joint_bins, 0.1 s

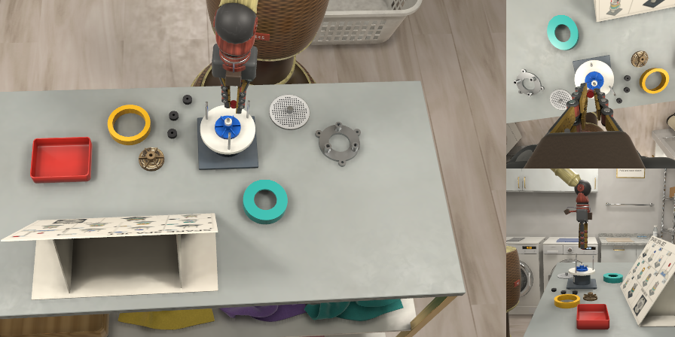R joints 2 8 30 92 1 50 -8, 580 -20 210, 0 1 -100, 9 -100 -1, 14. Torso joints 260. Base. Camera 1419 79 1522, -46 -2 -89, -14 99 5

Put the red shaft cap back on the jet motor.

128 130 130 128 128 124 128 13 128 128 128 128
